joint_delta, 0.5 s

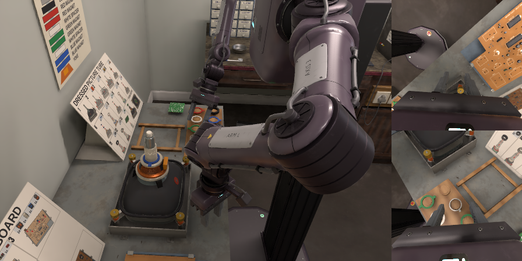R joints 50 76 -124 113 7 -10 -135, 275 -231 102, 32 44 -84, 81 -59 0, 60. L joints 76 74 -126 125 -49 -29 -97, 254 282 160, 0 0 -100, 76 66 0, 38. Torso joints 881. Base. Camera 322 775 834, -3 -79 -61, -100 3 2

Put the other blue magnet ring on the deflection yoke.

R262525529400774523611500 L499498500498501501500500 B500500500
